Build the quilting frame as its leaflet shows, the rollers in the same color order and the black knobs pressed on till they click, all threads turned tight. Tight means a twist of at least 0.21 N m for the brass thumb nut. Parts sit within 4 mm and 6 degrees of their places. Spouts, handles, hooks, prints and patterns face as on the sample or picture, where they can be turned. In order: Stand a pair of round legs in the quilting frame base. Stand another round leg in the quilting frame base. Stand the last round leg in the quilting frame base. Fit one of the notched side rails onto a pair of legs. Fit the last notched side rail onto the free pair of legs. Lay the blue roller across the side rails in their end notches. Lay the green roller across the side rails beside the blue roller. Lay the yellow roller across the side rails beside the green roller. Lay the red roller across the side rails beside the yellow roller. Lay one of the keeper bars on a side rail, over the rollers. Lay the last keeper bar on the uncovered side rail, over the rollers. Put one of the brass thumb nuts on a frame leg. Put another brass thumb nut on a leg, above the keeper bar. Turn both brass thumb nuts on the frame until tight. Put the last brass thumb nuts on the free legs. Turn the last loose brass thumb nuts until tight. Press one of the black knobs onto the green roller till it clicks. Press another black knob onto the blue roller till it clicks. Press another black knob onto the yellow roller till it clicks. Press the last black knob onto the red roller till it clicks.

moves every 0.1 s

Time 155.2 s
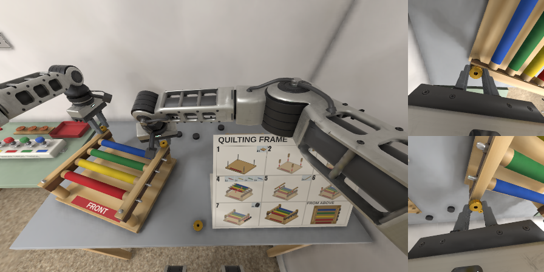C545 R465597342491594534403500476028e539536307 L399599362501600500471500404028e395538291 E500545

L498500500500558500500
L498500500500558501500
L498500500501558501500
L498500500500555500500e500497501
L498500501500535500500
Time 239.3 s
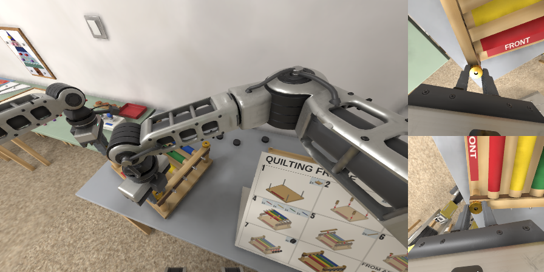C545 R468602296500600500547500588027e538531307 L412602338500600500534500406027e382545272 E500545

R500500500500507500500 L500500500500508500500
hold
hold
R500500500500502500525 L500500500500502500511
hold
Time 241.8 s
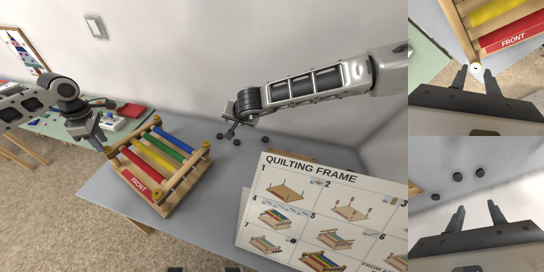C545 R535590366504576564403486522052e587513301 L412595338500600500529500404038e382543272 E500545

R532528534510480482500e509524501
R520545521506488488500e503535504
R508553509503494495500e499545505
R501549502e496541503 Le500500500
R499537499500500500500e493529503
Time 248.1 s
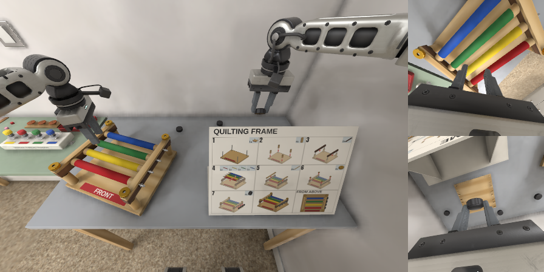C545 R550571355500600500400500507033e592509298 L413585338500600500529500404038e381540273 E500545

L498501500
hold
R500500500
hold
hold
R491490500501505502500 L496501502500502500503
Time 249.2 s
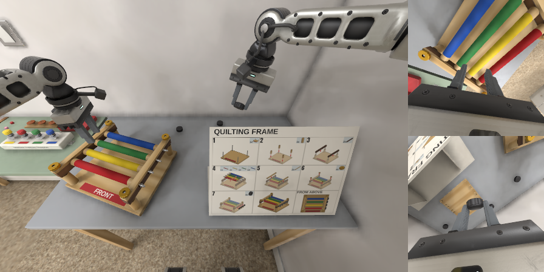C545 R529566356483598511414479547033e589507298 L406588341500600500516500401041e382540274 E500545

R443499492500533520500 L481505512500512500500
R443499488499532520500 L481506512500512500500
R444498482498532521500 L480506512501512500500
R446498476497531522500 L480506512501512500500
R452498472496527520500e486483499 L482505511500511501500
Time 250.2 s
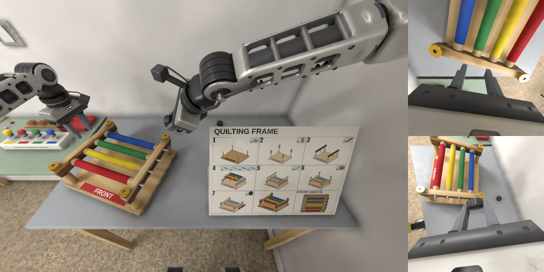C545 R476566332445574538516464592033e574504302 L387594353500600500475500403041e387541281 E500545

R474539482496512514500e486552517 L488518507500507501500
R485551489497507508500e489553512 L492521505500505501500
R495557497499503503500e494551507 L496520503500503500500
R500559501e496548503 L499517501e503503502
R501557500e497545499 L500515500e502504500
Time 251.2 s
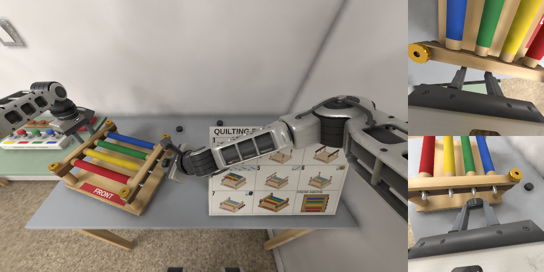C545 R468609327440568542531471591033e568544307 L383608356500600500467500405041e391546285 E500545

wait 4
R500499501
hold
hold
R499500500
R493500502 L501500500
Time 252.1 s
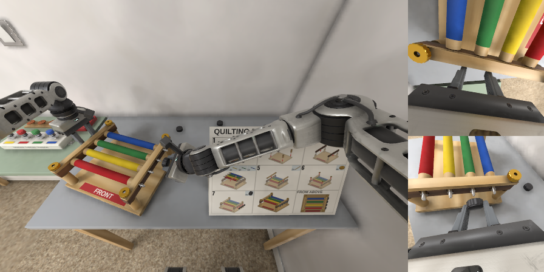C545 R468608328440568542531471590033e568543307 L383608356500600500467500405041e391546284 E500545

R487500504 L502500499
R486500504 L503501498
R489500504 L504501498
R491500503500500501500 L505500499
R493500502 L505500498
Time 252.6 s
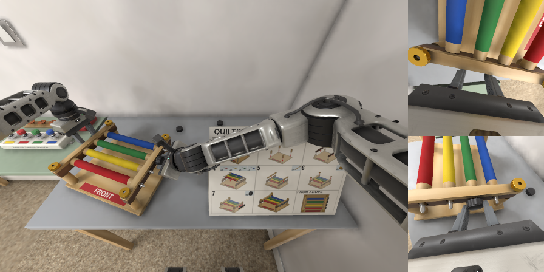C545 R462609330440568542531471591033e562544308 L385608355500600500468500405041e390546283 E500545

R494499502 L508500498500500500500
R492499502 L510500497
R491499502 L511500497
hold
hold
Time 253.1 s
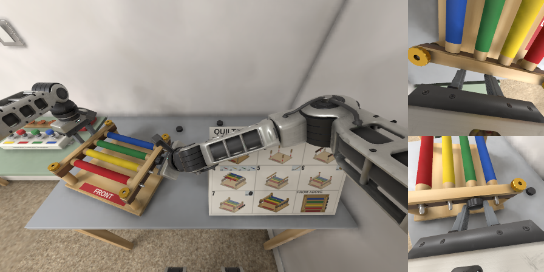C545 R462609330441568542531471590033e562544308 L385608355498600501468500405041e390546282 E500545

R495499501 L506500499
R499499499 L502500500
R499499499
L501500500
hold
hold
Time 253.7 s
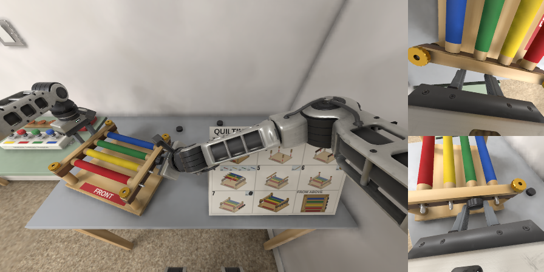C545 R462609330440568542531471590033e562544308 L385608355500600500468500405041e390546283 E500545

R499499500500500500510
R500499500500500500508
Re498495501
hold
R505500498
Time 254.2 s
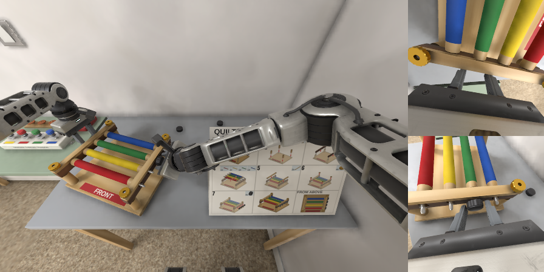C545 R462608330440568543531471590041e562543308 L385608355500600500468500405041e390546283 E500545

R514500495
R516499494
R509499497
hold
hold
R500500500500500500460
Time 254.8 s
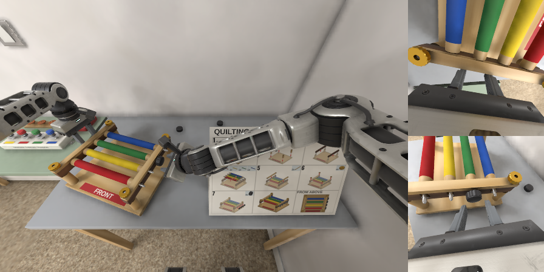C545 R467608328440568542531471590041e567543307 L385608355500600500468500405041e390546284 E500545

R500500500
hold
hold
hold
R497500501
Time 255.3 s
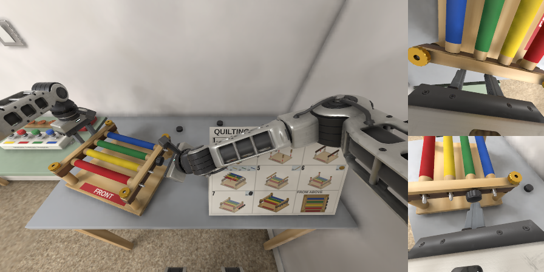C545 R467608328440568543531471590000e567543307 L385608355500600500468500405041e390546284 E500545

R494500502
R492500503 L504500499
R491500503 L508500498
R488498503 L512500497
R485496503 L515500496
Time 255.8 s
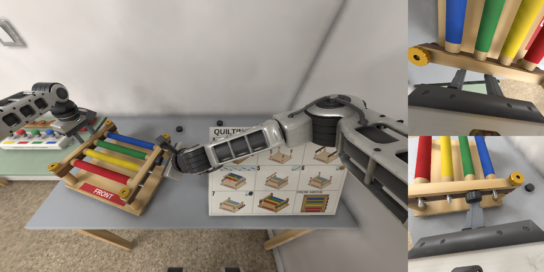C545 R466610329442569543532471590000e564543307 L385608355498600501468500405041e390546282 E500545

L516500496
hold
R485495501 L517501497
hold
R486495501
R489495500 L513501498
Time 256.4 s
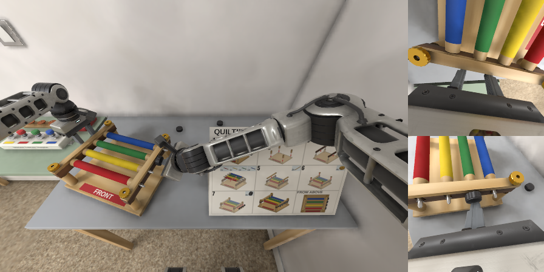C545 R466610329443570543532471590000e563543308 L384608354497600501469500405041e389546282 E500545

R492495499 L509501500
R496496499 L505501501
R500497499 L501500502
R503499499 L499500502
R505501499 L498500502
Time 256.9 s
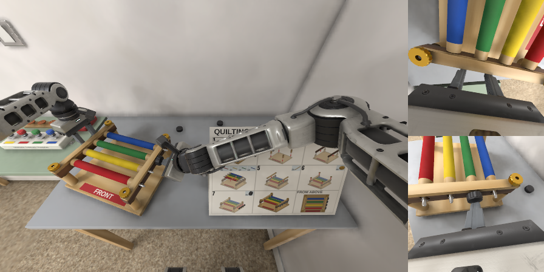C545 R466608328440568542531471590000e566544307 L384608355500600500468500405041e390546284 E500545

hold
R501500499
hold
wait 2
R501498499e500495501 L499500501
R509492495 L497499504
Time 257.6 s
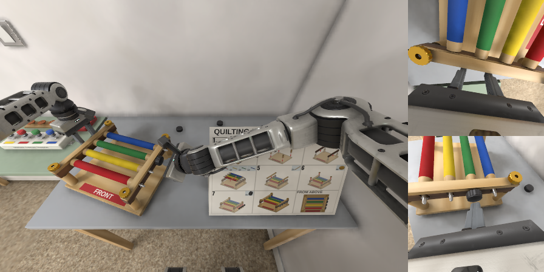C545 R467608328440568542531471590000e567544307 L384608356500600500468500405041e391546284 E500545

R515483489 L496498508
R515472481 L498495514
R510463475e511474501 L499493519
R506461475 L499492520
R502462478 L499490519
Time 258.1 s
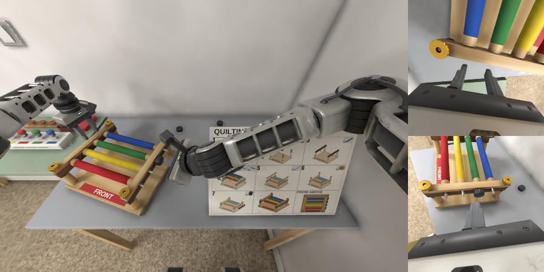C545 R473593318440567543531471590000e574533307 L383606363500600500468500405041e401544294 E500545

R500463485 L500489511
R499463495e500471499 L500490497
R499463502e501467497 L498491486
R499462511 L499492481
R500460522 L501493481
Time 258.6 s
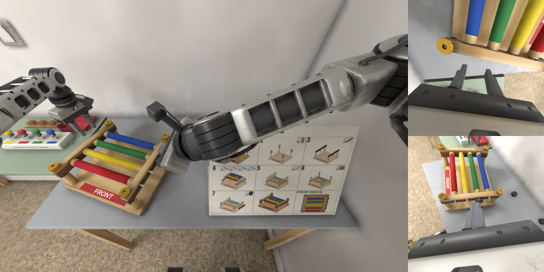C545 R473572316440568543531471590000e575518306 L383600362500600500468500405041e396542291 E500545

R500464524 L501495484
R500472519 L500496487
R500483512 L500497493
L500499497
hold
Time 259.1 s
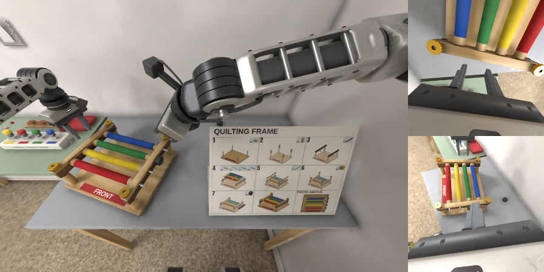C545 R473560324440568542531471590000e577510304 L383598356500600500468500405041e390543284 E500545

hold
hold
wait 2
R500501500
hold
R500501500
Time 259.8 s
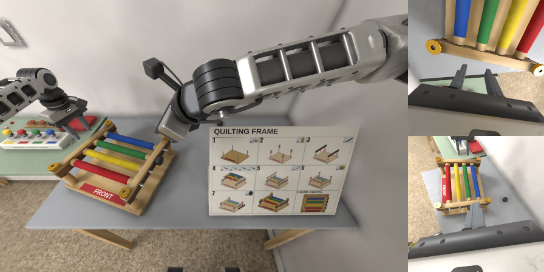C545 R473560324440568542531471590000e577510304 L383598356500600500468500405041e390543284 E500545

hold
hold
B502500500
B513500500
B528500500
B541500501
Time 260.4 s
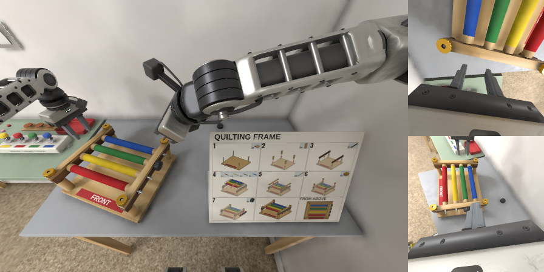C545 R473560324440567543531471590000e577510302 L383598356500600500468500405041e390543282 E500545

B546500501
B541500500
B527500500
hold
hold
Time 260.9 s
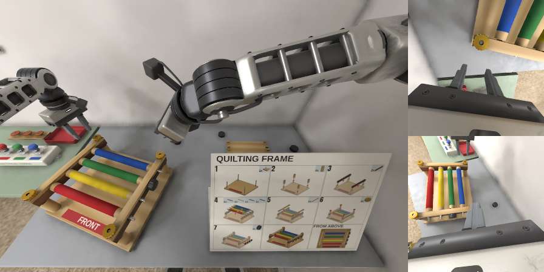C545 R473560324440568542531471591000e577510303 L383598356500600500468500405041e390542284 E500545

hold
hold
hold
hold
hold
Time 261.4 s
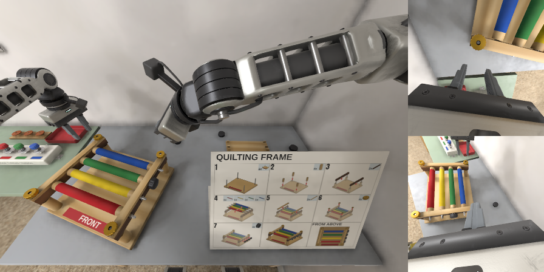C545 R473560324440568543531471590000e577510304 L383598356500600500468500405041e390543284 E500545

hold
L511493503500498499511
L525488506501495498500
L542490510501492497500
L554496512501490495500
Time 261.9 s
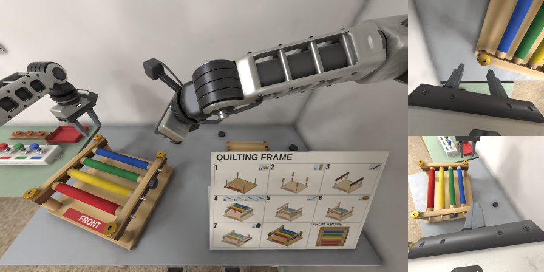C545 R473560324440568543531471590000e577510304 L396595359503600501476502403052e391543285 E500545

L560500514500489494500
L560501514500489495500
L561500514500489495500
L561500513500488494500e521503516
L560500513500488494500
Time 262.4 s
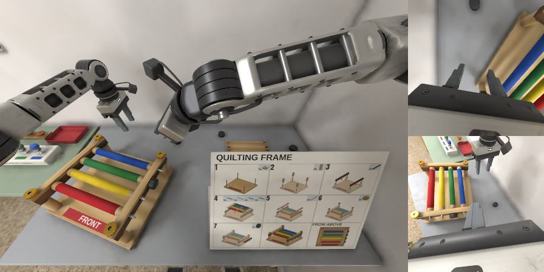C545 R473560324440568543531471590000e577510304 L429595366513599503498503400052e401546294 E500545

L560499514500489494500
L561499514500489494500
L560501514500488494500
L558507514499489495500
L554516513499490495500
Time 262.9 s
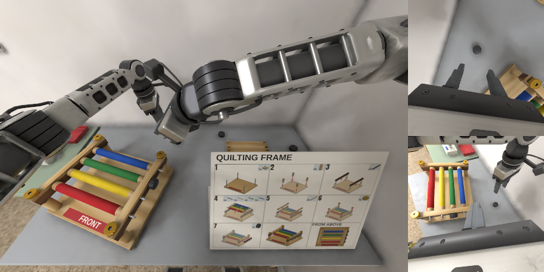C545 R473560324440568543531471590000e577510304 L461597373522597505519501402052e419548303 E500545

L540533509500493496500
L523547505500496497500
L509546503500498499500
L502535501
L500519500
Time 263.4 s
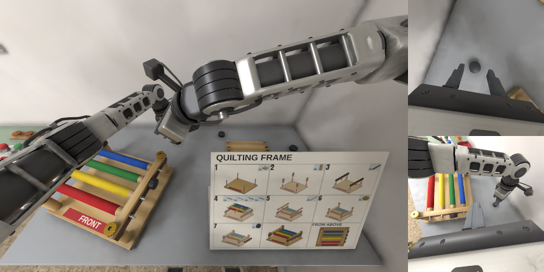C545 R473560324440568542531471590000e577510304 L470617375525597506525500403052e432556304 E500545

hold
L499500500
L499500500
L499503500
L500515500
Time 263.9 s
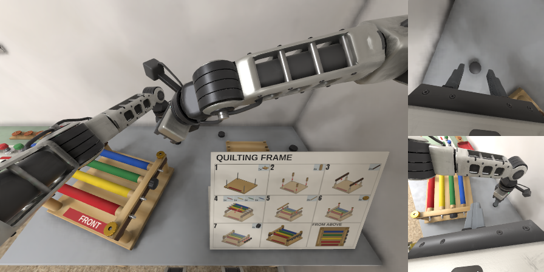C545 R473560324440568542531471590000e577510304 L470619375525597507525500403052e432557304 E500545

L500527500
L500529500
L500524500
L500513500
L500504500
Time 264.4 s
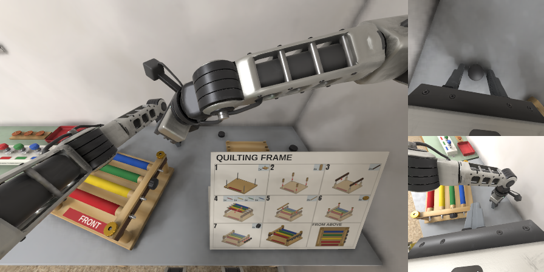C545 R473560324440568543531471590000e577510304 L470630375525597506525500403052e439560303 E500545

hold
hold
R500500500500500500540 L500500500500500500460
R500500500500500500540 L500500500500500500460
R500500500500500500540 L500500500500500500460
R500500500500500500514
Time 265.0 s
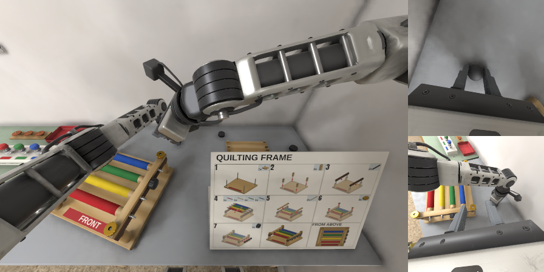C545 R473560324440568542531471590048e577510304 L470630375525597507525500403033e439560303 E500545

hold
hold
R501501501496503502500
R502503502488509504500
R503505503479515507500
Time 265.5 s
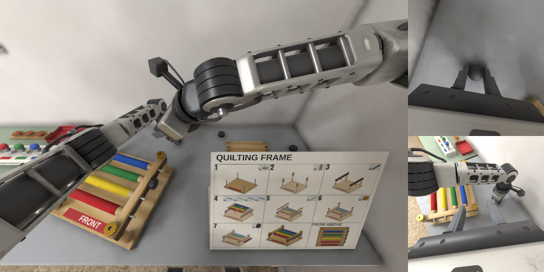C545 R473561325440570540540483590047e577512304 L470630375525597507525500403033e439560303 E500545

R503507505473520509500
R504508505470524509500e502513502
R505508505469526508500e501509501
R505507505469526507500
R505508505469526505500
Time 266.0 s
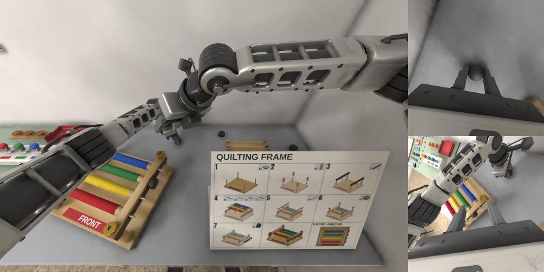C545 R476565327443579524574536556047e579517305 L470630375525597507525500403033e438560303 E500545

R504508505470527504500 L500493500e495495501
R504508504470528503500 L500482499500500499500e486492502
R504506504472527501500 L501475495502505497500e473497496
R504506504475525500500 L503476487506512494500
R504506504477524499500 L504477482510517492500
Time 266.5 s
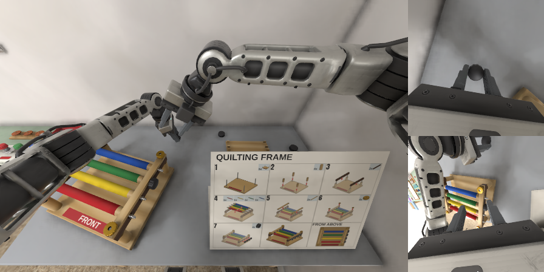C545 R478569330448585508585553490047e576521306 L471620371531595510513506401033e427559302 E500545

R504506505476526498500 L505476477513520491500
R505507505474528496500 L506476474516523490500
R505507504473530495500 L506476473518524490500
R505507504474529494500 L507476474519523490500
R504506504479524494500 L507476473520522491500
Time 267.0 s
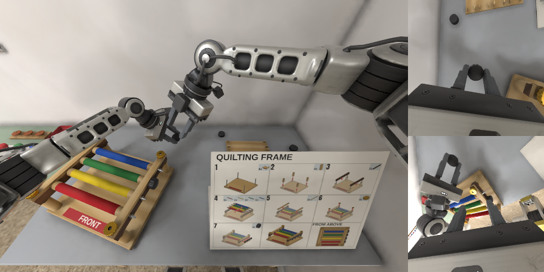C545 R481572332455589491566526429047e572523307 L474607357553582521477538410033e405564288 E500545

R503504503485518495500 L507476473521521492500
R502502502492510497500 L506475474522520493500
L506475474523519493500
L506475473524518494500
L505475473525517494500
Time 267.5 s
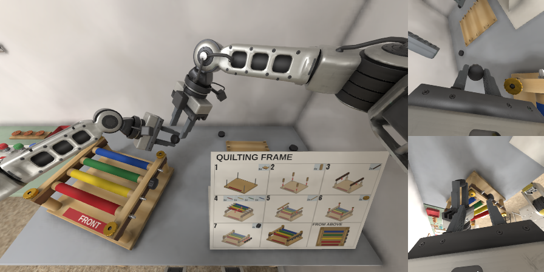C545 R481573333456589487557516419047e570523308 L477593343572563530457574447033e391564274 E500545

L505476474525515495500e480493474
L504477475524513495500
L504481480520511496500
L503486486516508498500
L502493492509504499500
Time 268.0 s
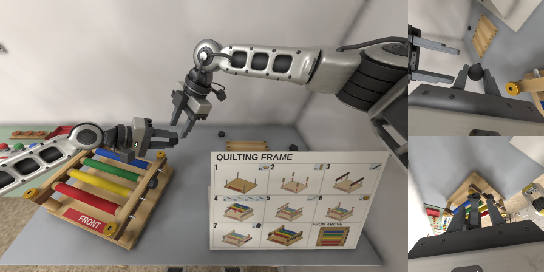C545 R481573333456589487557516419047e570523308 L479583332582545535456589487033e383561262 E500545

hold
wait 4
R500499499
hold
hold
hold
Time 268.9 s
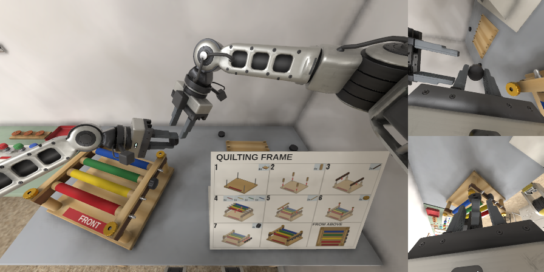C545 R481573332456589487557516419047e570523308 L479583332582545535457589488033e383561261 E500545

R495509499
R491517498
R490519498
R491517499
R492516498
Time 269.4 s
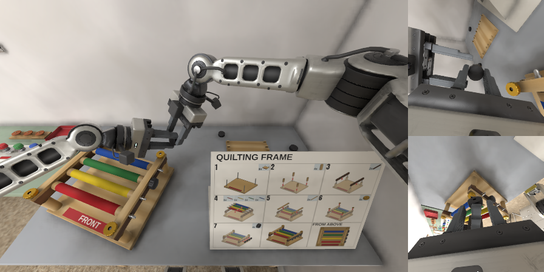C545 R478580332457589487557516419047e567526309 L479583332582545535456589488033e383561261 E500545

R493513498
R496508499
hold
hold
hold
R500499500500501500460
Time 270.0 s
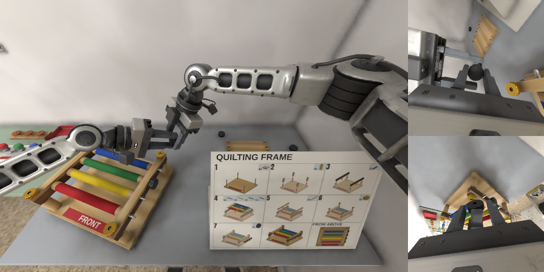C545 R476584331456589487557516419047e565528309 L479583332582545535457589488033e383561261 E500545

R500499500500501500460
R501500500500500500460
R501500500500500500490
R500500500500500500490
R500500500500500500490
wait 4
L499500500500500500510
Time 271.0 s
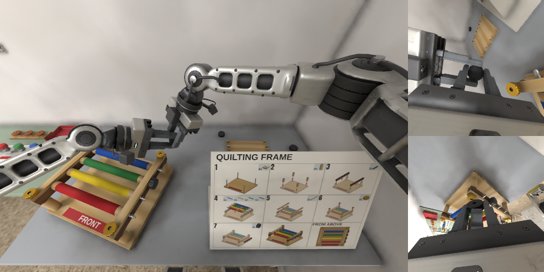C545 R476584331456589488556516419033e565528309 L479583332582545535456589488033e383561261 E500545

L499500500500500500507
hold
hold
L496497496
L487492489
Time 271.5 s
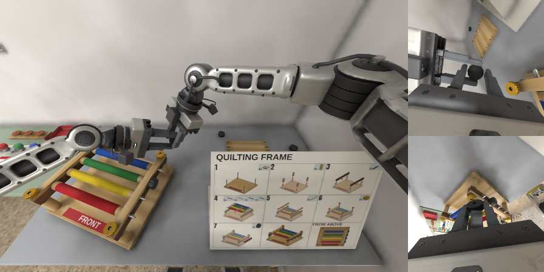C545 R476584331456589488556516419033e565528309 L478583331582545535456589488040e382560260 E500545

L475489484498499501500
L463490484494498503500
R500502499503494500500 L455496492488496507500
R499506496508485499500 L450505503483493511500
R498509493513475497500 L447511511480490513500
